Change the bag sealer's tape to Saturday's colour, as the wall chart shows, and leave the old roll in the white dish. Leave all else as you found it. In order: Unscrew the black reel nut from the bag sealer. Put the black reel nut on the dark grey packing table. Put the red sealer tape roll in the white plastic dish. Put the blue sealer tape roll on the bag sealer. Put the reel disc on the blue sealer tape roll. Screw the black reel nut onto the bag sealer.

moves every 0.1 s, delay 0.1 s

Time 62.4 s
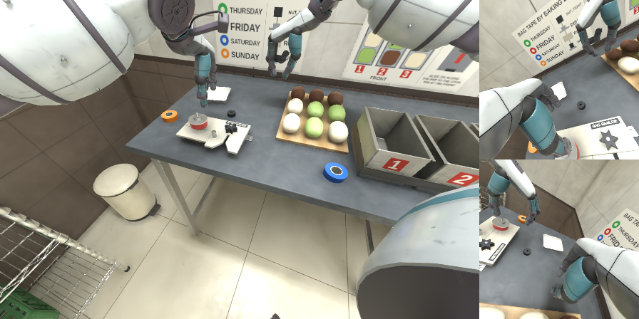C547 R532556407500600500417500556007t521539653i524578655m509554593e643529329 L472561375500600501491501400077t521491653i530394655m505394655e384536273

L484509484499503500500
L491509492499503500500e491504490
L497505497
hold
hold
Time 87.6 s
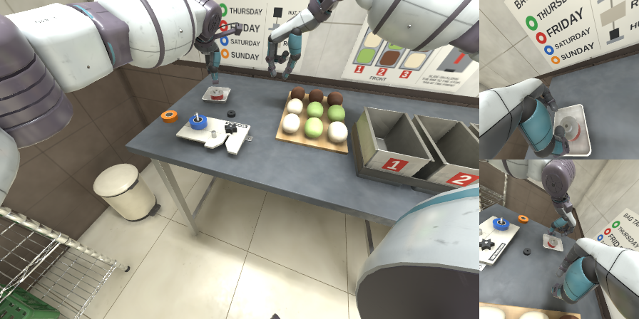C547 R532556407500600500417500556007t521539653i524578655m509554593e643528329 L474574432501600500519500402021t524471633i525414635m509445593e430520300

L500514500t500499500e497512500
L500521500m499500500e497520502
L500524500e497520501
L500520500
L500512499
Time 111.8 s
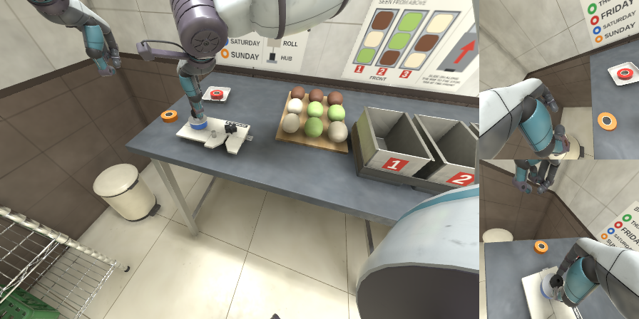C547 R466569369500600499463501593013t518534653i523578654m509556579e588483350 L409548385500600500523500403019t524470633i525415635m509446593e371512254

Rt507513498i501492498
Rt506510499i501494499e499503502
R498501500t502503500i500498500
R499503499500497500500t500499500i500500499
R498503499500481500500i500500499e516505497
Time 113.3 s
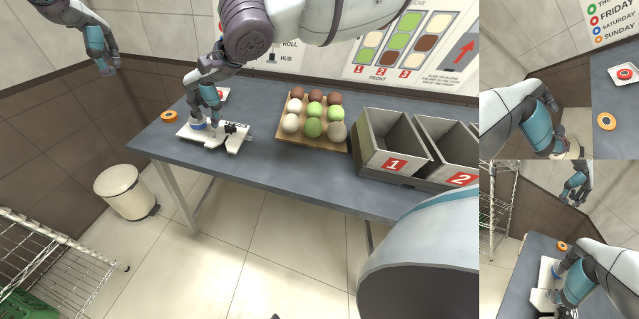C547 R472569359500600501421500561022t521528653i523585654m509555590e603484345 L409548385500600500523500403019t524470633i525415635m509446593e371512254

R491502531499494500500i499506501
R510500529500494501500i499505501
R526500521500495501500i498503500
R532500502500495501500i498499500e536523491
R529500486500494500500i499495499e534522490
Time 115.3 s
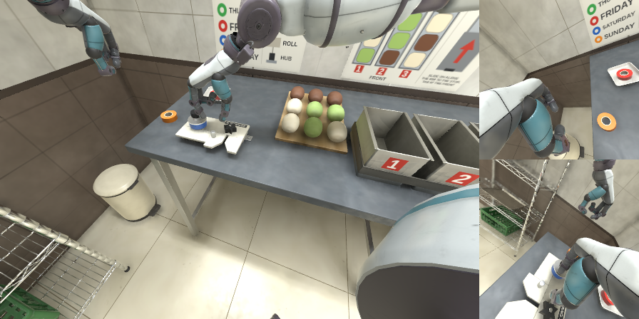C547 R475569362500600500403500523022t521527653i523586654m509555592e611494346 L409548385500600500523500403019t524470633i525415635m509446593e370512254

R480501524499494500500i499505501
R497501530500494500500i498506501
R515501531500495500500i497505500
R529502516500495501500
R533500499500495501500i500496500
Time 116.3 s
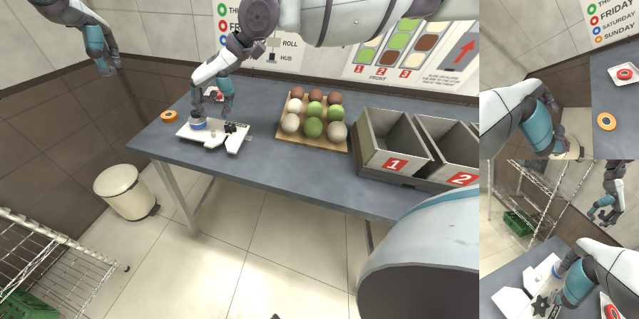C547 R476570365499600501400499501022t521527653i522585654m509555592e611499347 L409548385500600500523500403019t524470633i525415635m509446593e370512254

R475501519499494500500i499505501
R491501529499494500500i498506501
R509501532500495501500i497504500
R525501522500495501500
R534500507500495500500i500496499
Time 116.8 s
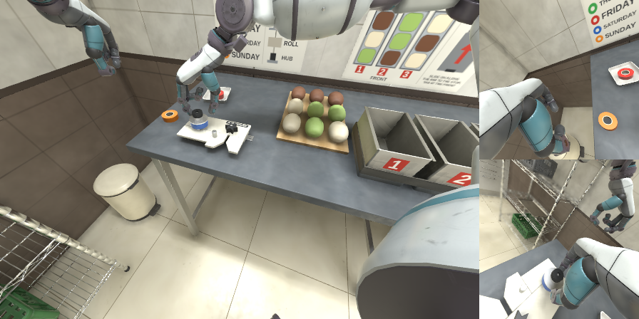C547 R471570373500600500400500490026t521528653i521594655m509555592e607501350 L409548385500600500523500403019t524470633i525415635m509446593e371512253

R528499489500494500500i500493499
R516499475500494500500i500491499
R495500472500493499500i500496500
R478500480500494499500i500499500e481494509
R470501497500494499500i500501500
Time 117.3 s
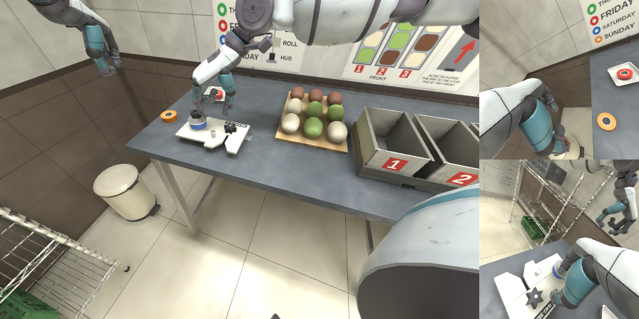C547 R477570366500600500402500480023t521527653i522587654m509555592e609503350 L409548385500600500523500403019t524470633i525415635m509446593e370512254

R473501515499494500500
R485501528499494501500
R499501536500495501500i498501500e489513509
R518501529500495500500
R533501515500494500500i500496500
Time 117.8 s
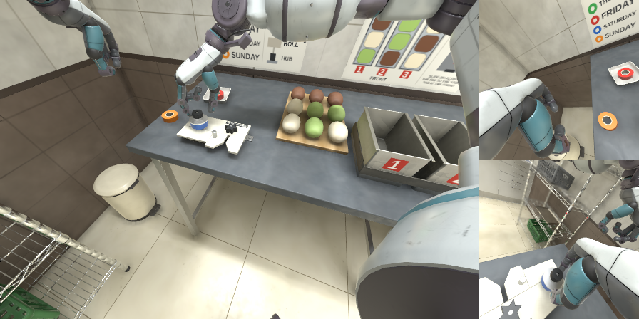C547 R469570375500600500405500470025t521528653i522591655m509555592e601506354 L409549385500600500523500403019t524470633i525415635m509446593e371512254

R532499493500494500500
R522499474500494500500
R500499469500494500500
R480500474500494500500
R470501492500494499500
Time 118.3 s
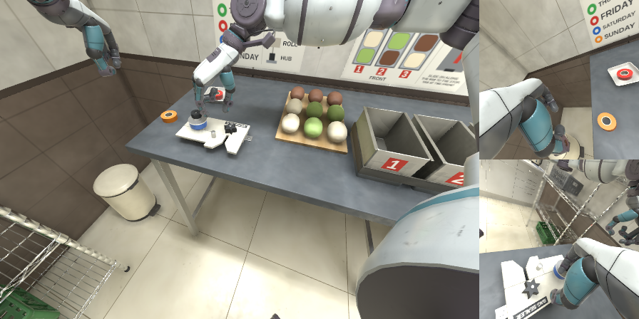C547 R478570369499600500409499460023t521527653i522588655m509555592e606508353 L409548385500600500523500403019t524470633i525415635m509446593e370512254

R471501511500494499500
R480500526500495500500
R491500535500495501500
R510501531500495500500
R528502521500495500500i500494499
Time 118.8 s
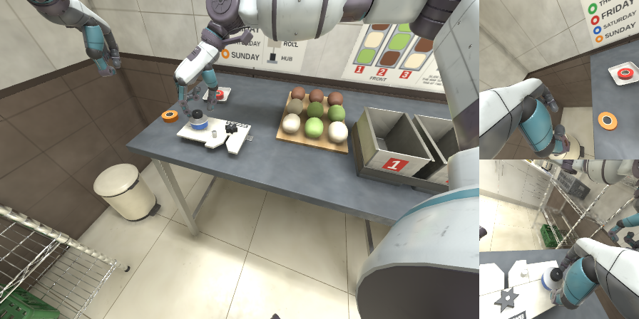C547 R468570375500600500413500451026t521528653i522593655m509555592e595506357 L409548385500600500523500403019t524470633i525415635m509446593e371512254

R532500500500494500500
R527499480500494500500i500498500
R506499469500494500500i500501500e511504496
R486500469500494500500e493500503
R472501485500494499500
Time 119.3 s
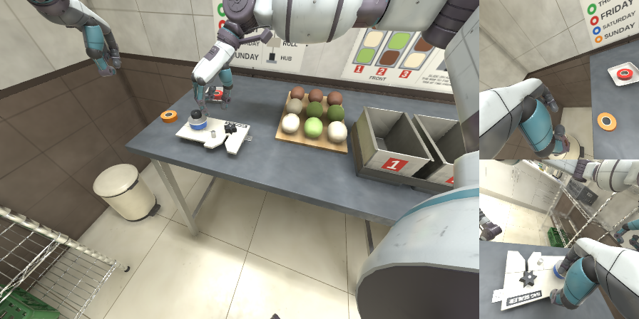C547 R477570371499600500419499441023t521527653i522588655m509555592e601509355 L409548385500600500523500403019t524470633i525415635m509446593e370512254

R469500505500494499500
R472500514499494500500
R477501514500495500500
R488501503500495500500i499496500
R500500489500494500500i500498500
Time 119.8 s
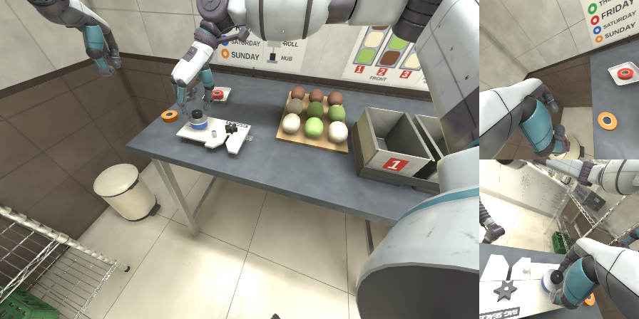C547 R465570372500600500425500434024t521528653i522590655m509555592e588507360 L409548385500600500523500403019t524470633i525415635m509446593e371512254

R504499487i500499500
R503499493
hold
hold
hold
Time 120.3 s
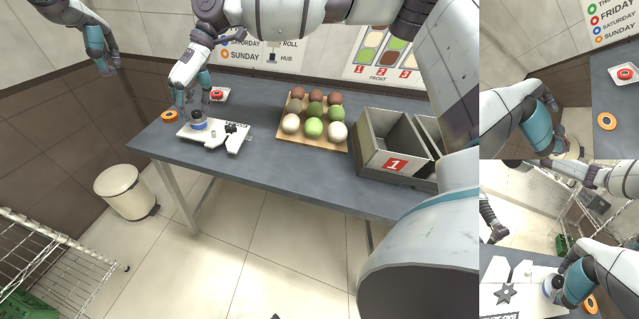C547 R465570368500600500429500430023t521528653i522588655m509555592e588507360 L409548385500600500523500403019t524470633i525415635m509446593e371512254

hold
Rt500502500i500498500
Rt501505500i501494500
Rt500508500i501491500
Rt500511500i501489500
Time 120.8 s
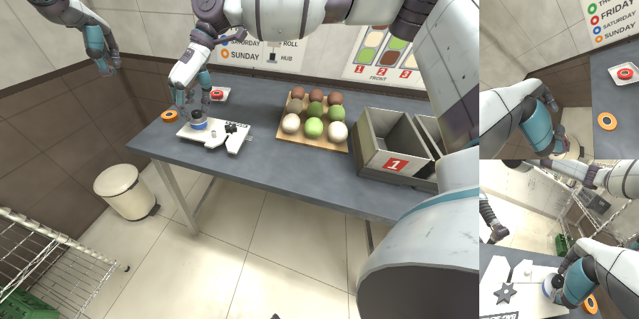C547 R465570368500600500429500430019t521530653i523584655m509555592e588507360 L409548385500600500523500403019t524470633i525415635m509446593e371512254

Rt500509500i501495500
Rt500501499
Rt501512496i502486495m500500498
Rt503523492i504475491m500499496
R500500500500502500500t503529491i505471489
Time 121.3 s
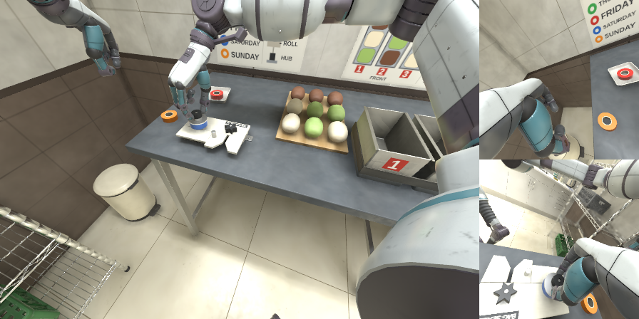C547 R465571368500600500429500430012t521534653i523579655m509555591e588507360 L409548385500600500523500403019t524470633i525415635m509446593e371512253

R500500500500508500500t503528491i505473490m500500496
R500500500500516500500t503529490i504472489m500500496
R500500500500524500500m500500496
R500500500501529501500t504529490m500500496
R500500500501531501500
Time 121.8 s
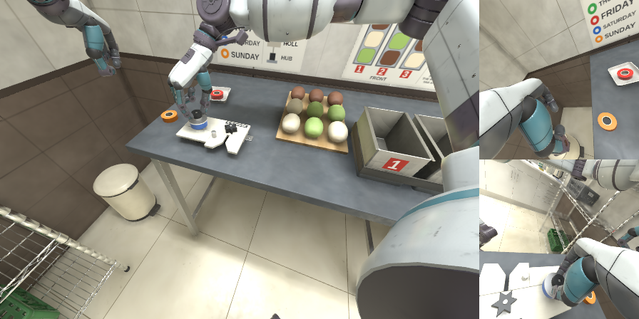C547 R465571369501600499413500451010t521535653i523578654m509554585e595504357 L409548385500600500523500403019t524470633i525415635m509446593e371512254

R500500500500532501500m500500496
R500500500500532500500
R500500500501531500500m500500497e512478487
R500499500501531500500m500501498
R500499500501531501500
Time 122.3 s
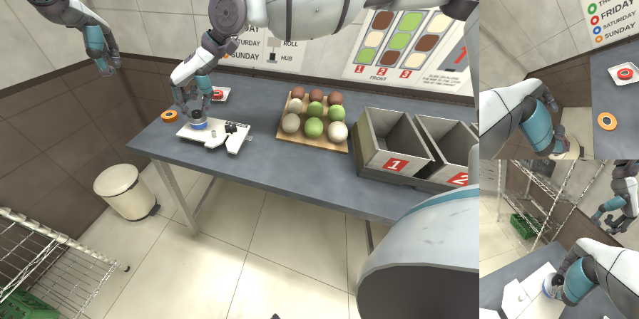C547 R465571369501600499400501499010t521535653i523578654m509554580e601496351 L409548385500600500523500403019t524470633i525415635m509446593e371512254

R500500500501530500500
R500499500501530500500e491471490
R500499500501531500500
R500499500501531500500e484479495
R500499500501531499500
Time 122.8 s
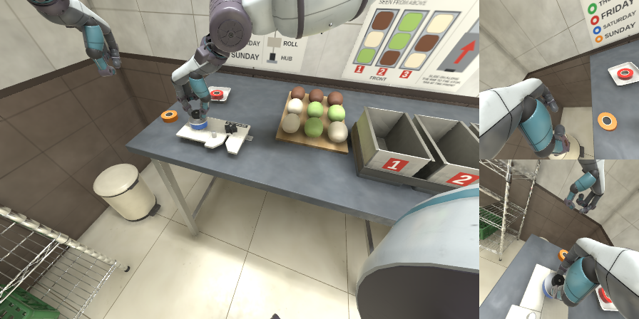C547 R465571369499600499417500556011t521535653i523578654m509555579e597480346 L409548385500600500523500403019t524470633i525415635m509446593e371512254

R500499500501532499500
R499499500501532499500
R500499499501531499500t505529490m500501499
R500499500501531499500e470493506
R500499500501532499500e472505512
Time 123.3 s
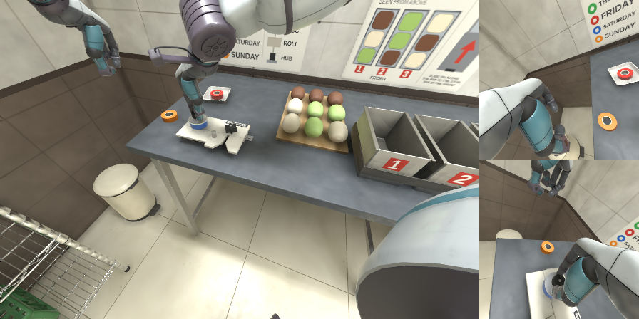C547 R465571369499600499459500591011t520536652i523578654m509556579e584472346 L409548385500600500523500403019t524470633i525415635m509446593e371512254

R500499500500532499500e471510514
R500499500500532498500e469513515
R499498499500532498500t507529490e468515515
R500498499501528498500e473518515
R500498499501516499500
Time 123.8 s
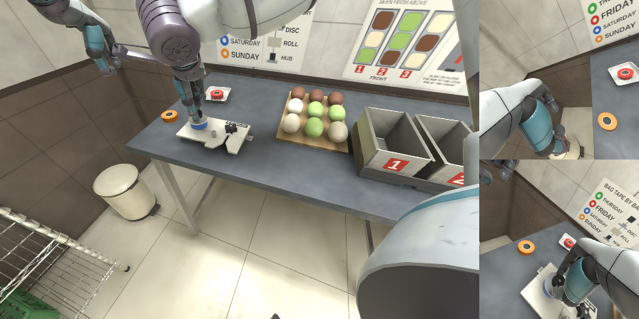C547 R465571369499600499514501599011t517535652i523578654m509556578e570480353 L409548385500600500523500403019t524470633i525415635m509446593e371512253

R501498499500506499500t511529491
R501498499
R501499499500500500500
hold
hold
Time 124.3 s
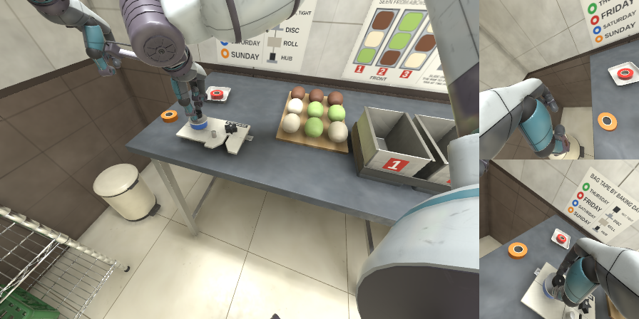C547 R465571369499600500522500597012t518535652i523578654m509556578e569481354 L409548385500600500523500403019t524470633i525415635m509446593e371512253

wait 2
Rt507518495i502483495
Rt501503499i500497499
Rt500499500i500501500
hold
Rt501499500
R500499499500500500500t501499500i500500499
Rt500496500i499503500
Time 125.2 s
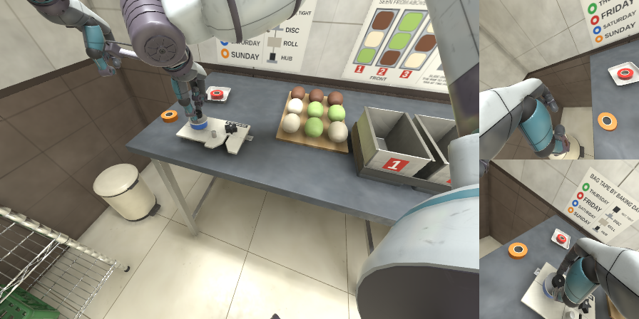C547 R465571369499600500523500597016t517533653i523581655m509556578e569481354 L409548385500600500523500403019t524470633i525415635m509446593e371512253

R500500500t502493500i499508499m500499506
Rt502492501i498511500m500499507
Rt503495501i499508500m500500507
Rm499500507
Ri500500501m499500507
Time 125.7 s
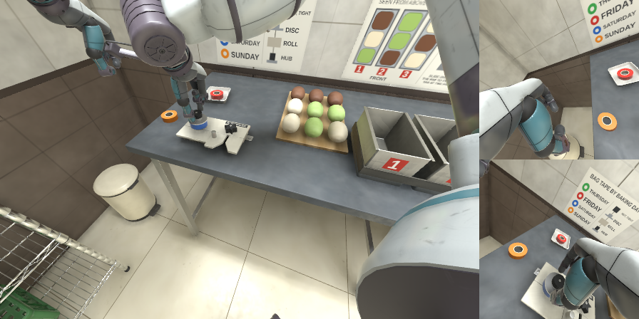C547 R465571369499600500523500597028t520525653i522592654m509555586e569481354 L409548385500600500523500403019t524470633i525415635m509446593e371512254

R500498500t501500500i500499500m500499506
R500492500i500499500m500500502
R500483500m500500502
R500474500500498500500m500500501
R503467500500496500500
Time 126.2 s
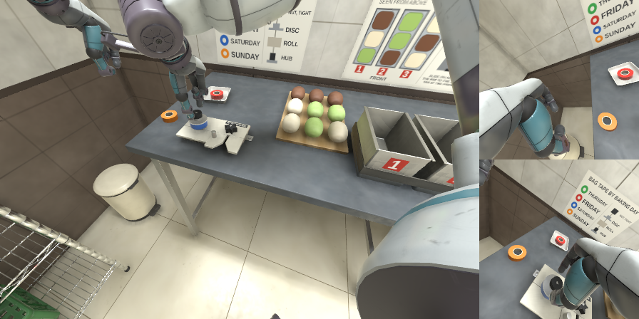C547 R465564369499600500522500598028t521525653i522591655m509555592e571478352 L409548385500600500523500403019t524470633i525415635m509446593e371512253

R511463498500495500500e523492491
R522465495500495500500e534496490
R534474493500494499500e544502489
R541482492500494499500e550507488
R544485492499494500500e553513487
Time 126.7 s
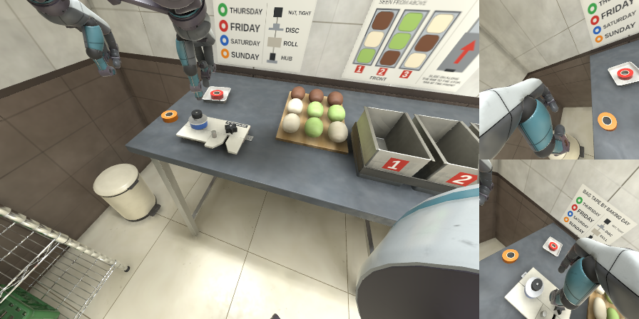C547 R478549366499600501512499599028t521525653i522591655m509554593e590477347 L409548385500600500523500403019t524470633i525415635m509446593e371512254

R542486492499494500500e551516487
R537489492499494499500e545518488
R529492493500494499500
R520494496500494499500
R512496498500495499500
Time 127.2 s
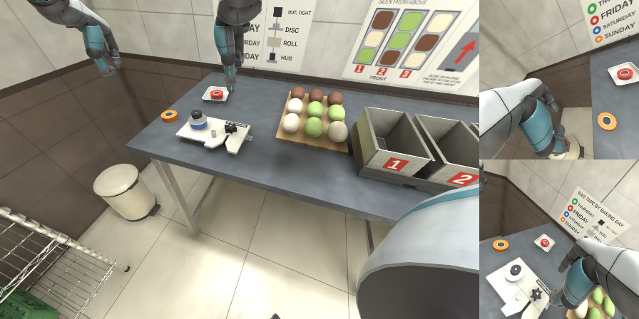C547 R494544363499600501502499600028t521525653i522591655m509554593e609485342 L409548385500600500523500403019t524470633i525415635m509446593e371512254

R506499499
hold
hold
hold
hold
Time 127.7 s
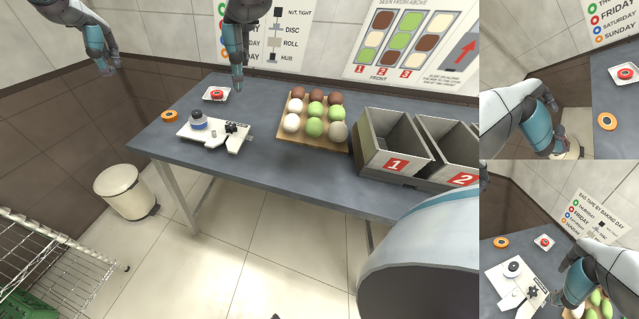C547 R497543363500600500498500600028t521525653i522591655m509554593e614487340 L409548385500600500523500403019t524470633i525415635m509446593e371512253

hold
hold
hold
hold
hold
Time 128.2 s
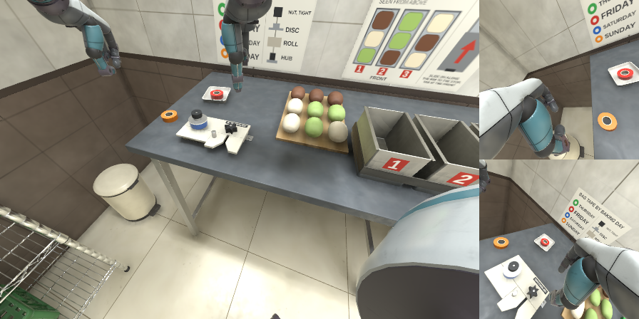C547 R497543363500600500498500600028t521525653i522591655m509554593e614487340 L409548385500600500523500403019t524470633i525415635m509446593e371512254

hold
hold
hold
hold
hold
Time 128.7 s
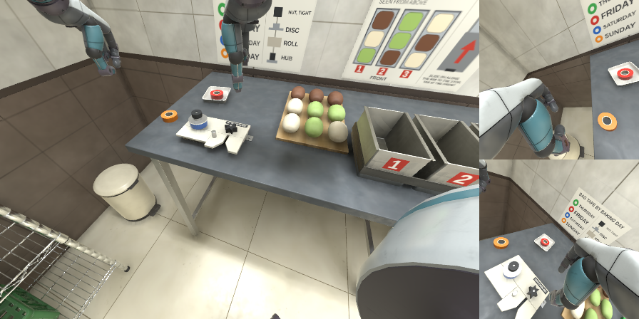C547 R497543363500600500498500600028t521525653i522591655m509554593e614487340 L409548385500600500523500403019t524470633i525415635m509446593e371512254

done
